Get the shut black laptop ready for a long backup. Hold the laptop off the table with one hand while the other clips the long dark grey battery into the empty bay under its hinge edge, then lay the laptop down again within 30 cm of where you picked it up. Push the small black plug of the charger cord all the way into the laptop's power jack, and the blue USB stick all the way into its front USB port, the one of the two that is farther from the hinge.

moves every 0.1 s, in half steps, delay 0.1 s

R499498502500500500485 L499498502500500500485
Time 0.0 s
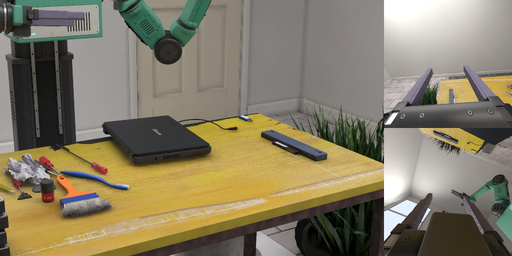C517 R438548603592507539460527588080e345581629 L537524669551507414414500449080e483586737

R508506509504504501500 L501510496502500501500
R520516523513512503500 L508528488506500502500
R535530539523522507500 L516550479512500505500
R548540552532530509500 L519568472518500507500
R551548560537536506500 L522580466522500511500
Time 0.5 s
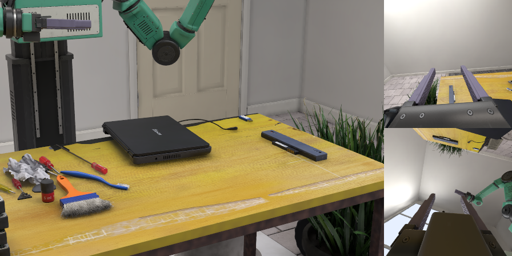C517 R444553609596507529470514594065e343584634 L539533665551514415414501449065e481587738

R549554566541538504500 L524588463527500515500
R543558569544538501500 L526592461530500518500
R538560570545536497500e482524588 L524592463531498519500
R532562573545534491500e493526603 L524592463533498520500
R526562573545534488500 L521592463534500522500
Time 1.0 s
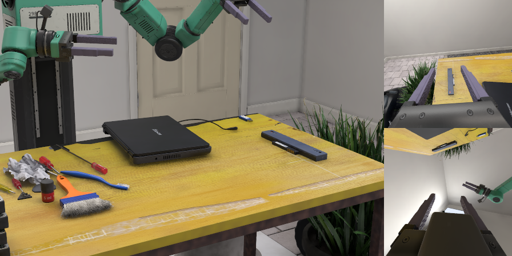C517 R456568628600503496504474597065e335592655 L547557655547543423414501449065e485583740

R522560569544530486500 L521592463531500522500e541468477
R517554565541526480500 L523590464533500520500e539470467
R511556560538524480500 L523590464534500519500e537468461
R502564549538522483500 L521590463532500518500e532472451
R498566551541522477500 L519588463528500516500e524480442
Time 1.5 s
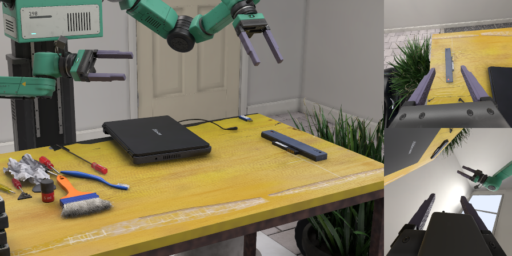C517 R461583644596495472520440578065e333593670 L553581646536570439414499449065e495575733

R497570561546522471500 L520586465527500515500e517486435
R492572567550522469500 L520580467521500510500e508492436
R486576562553524469500 L519570469512500505500
R478578553552526471500 L512554474
R472580545552528474500 L510538479500500500500
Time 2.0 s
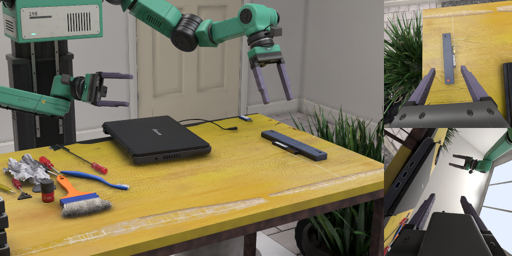C517 R460603660585490449513409539065e339596674 L559604636526586456414500449065e499571718

R464580535548526478500 L506520487
R459580523537522485500 L500506494
R461568511523516491500
R469548502511508496500
R480528499
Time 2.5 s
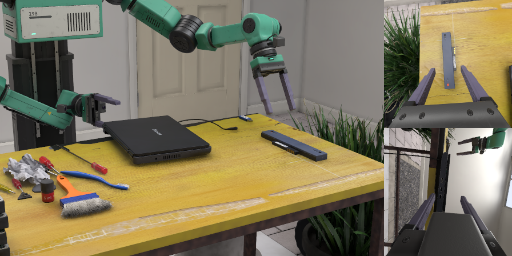C517 R450625668571499429500400501065e347597685 L561610633526586456414500449065e499572714

R491512498
hold
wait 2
R497498500
hold
L496494502
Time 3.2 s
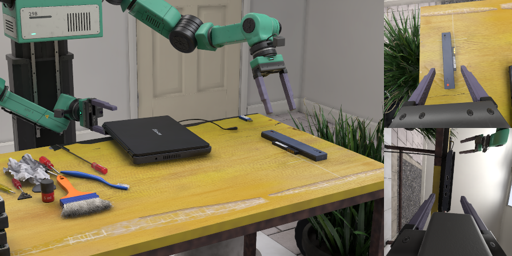C517 R449628668571500429500400500065e346597685 L561610633526586456414500449065e499572714

hold
hold
hold
R515500489
R532500478
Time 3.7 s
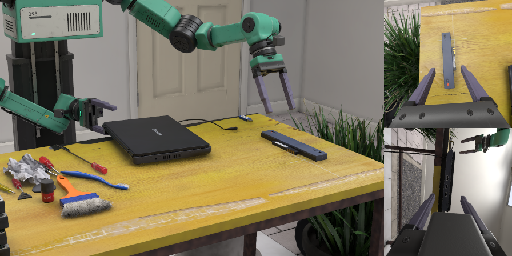C517 R449628668571500429500400500065e346597685 L560610634526586456414500449065e499572714

R542500467
R541500464502498501500
R533498468
R522498477
R510498488
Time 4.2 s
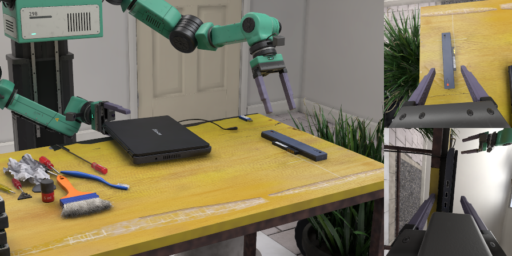C517 R459628659571500429500400500065e353598682 L560610633526586456414500449065e499572714

hold
hold
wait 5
R497498500500500500460
R497498500500500500460
R497498500500500500460
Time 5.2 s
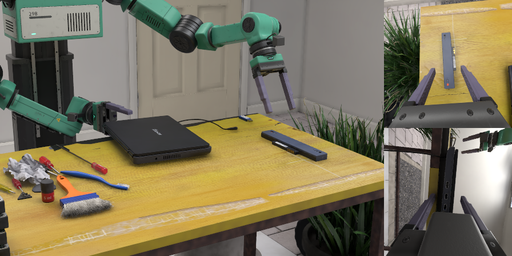C517 R460628658571501430501400500065e354599681 L560610634526586456414500449065e499572715

R499498502500500500468
hold
hold
hold
hold
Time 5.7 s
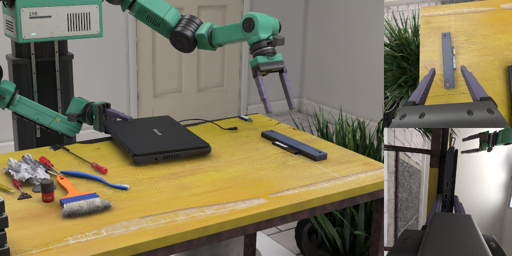C517 R460628658571500430500400500027e355599681 L560610633526586456414500449065e499572715

R495496503
R486488507502498501500
R474486515502494501500
R460488521500490500500
R451494526498486499500
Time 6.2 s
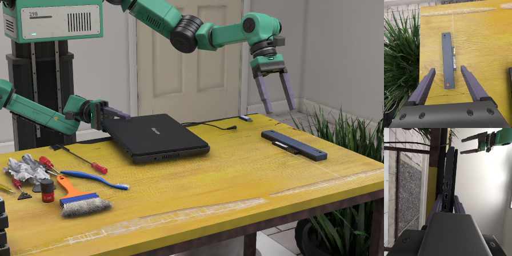C517 R458626659573501431501400499026e351598681 L561610633526586456414500449065e499572715

R451492526498486499500
R454494526498488499500
R453498523498488499500
R462504520498490499500
R473512513498494499500
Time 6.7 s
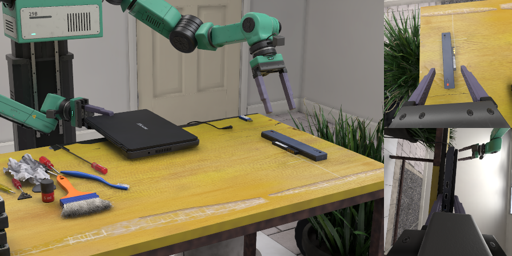C517 R445626666581501441500400499026e337595675 L560610633526586456414500449065e499572715

R483514507500496500500
R492508503503498503500
hold
hold
hold
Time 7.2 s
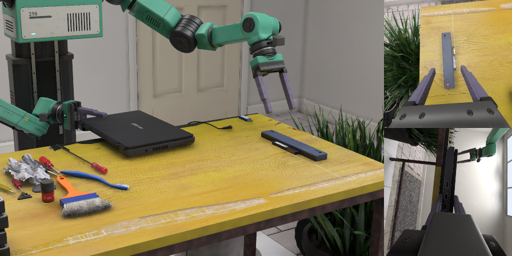C517 R442628668583499444499400501026e335594673 L560610633526586456414500449065e499572715

hold
hold
hold
hold
hold
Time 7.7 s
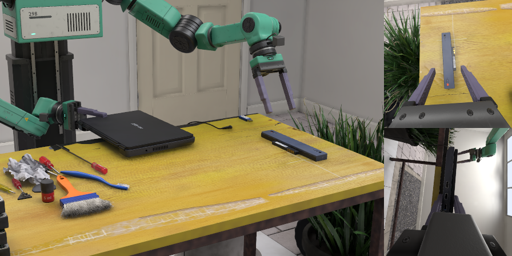C517 R442628668583499444499400501026e335594673 L560610633526586456414500449065e499572715

hold
hold
hold
hold
hold
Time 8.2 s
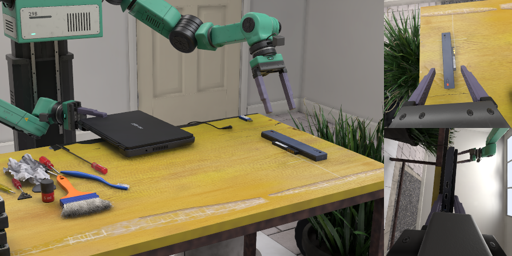C517 R442628668583499444499400501026e335594673 L560610633526586456414500449065e499572714

hold
hold
hold
hold
R497498500500500500500
hold
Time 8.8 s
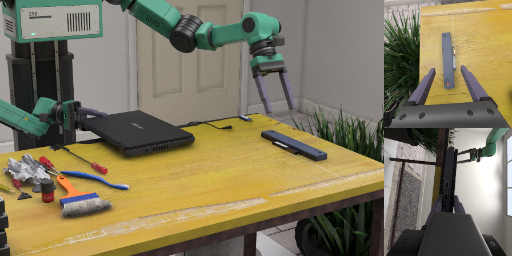C517 R442628668583499444499400501026e335594673 L560610633526586456414500449065e499572714

hold
hold
hold
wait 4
R497498500500500500521 L504514493
R498500499 L509532484500502500500
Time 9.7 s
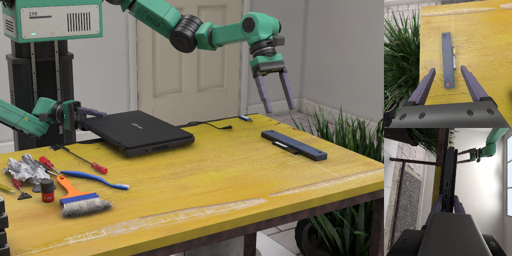C517 R442628668583499444499400501026e335594673 L561610633526586456414500449065e499572715

R508504488503506503500 L510542477
R518504476503512503500 L514546475
R523500470502514501500 L514544478501500498500
R526498464500516500500 L511538481
R526498461500516500500 L509530484
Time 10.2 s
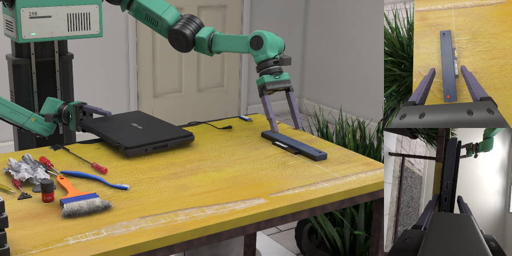C517 R446628662578501437500400500047e339596676 L565622627525586456413500450065e498570706

R523498464500516500500 L505524485
R521496470500514500500 L501512493
R515496476500510500500 L498502499
R506498487500506500500
hold
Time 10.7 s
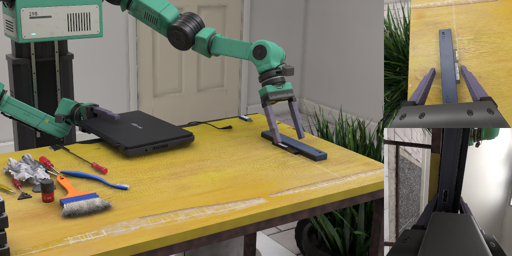C517 R452628654570500428500400500047e347598679 L566627625526586456413500450065e498568701

hold
R499498502500500500460 L499498502500500500460
R499498502500500500460 L499498502500500500460
R499498502500500500460 L497496500500500500460
R497498500500500500467
L497498500500500500464
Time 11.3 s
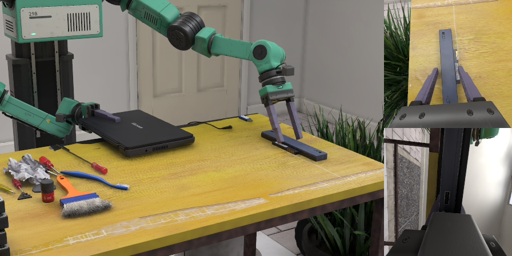C517 R452627654569499428499400501027e348598679 L566627625526586456414500450036e498568701

hold
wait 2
R497500500 L499496502
R497480492500500503500 L495484506
R493456481495502503500 L492468512
R491426468486504507500 L487450518
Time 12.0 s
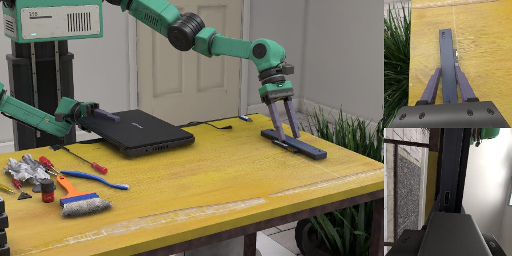C517 R452626653570501428502400500027e347598678 L566625626526586456414500450036e498568702

R488404455473504506500 L482438521
R488392447465504512500 L475428523e501510535
R486396440462506520500 L466424521498498499500
R486406437458506530500 L456426514498496499500
R487414436454506534500 L447430507499496502500
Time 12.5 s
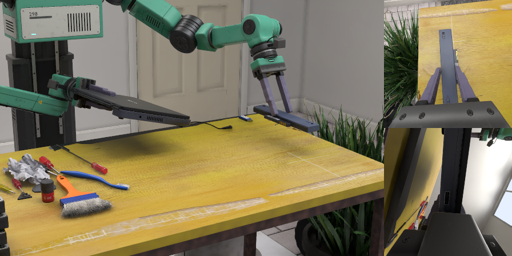C517 R450604639569500427523405522027e338595677 L560609630527586456414501449036e499571711

R487426439452506537500 L441434501499494502500
R488438444452506537500e503500500 L439436497497494500500
R488450450453506539500 L437438496497494500500
R488456453453506539500 L436438497497494500500
R490464457452506537500 L436438497498492499500
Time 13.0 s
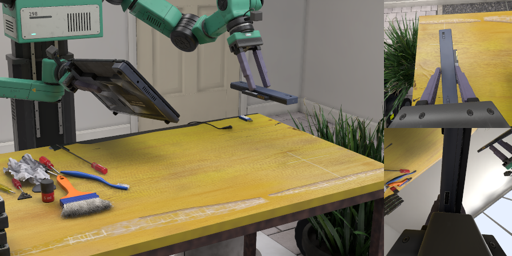C517 R448590623567500426558439553027e336594679 L544592630529585457417500444036e499571716

R490472460450506539500 L436436497498492499500
R492476461452506540500 L436438495497494500500
R490478462455504540500 L435440496497494500500e515472486
R492482464455504540500 L430446495497494500500e519462490
R490486465453506542500 L426452494497494500500e517462486
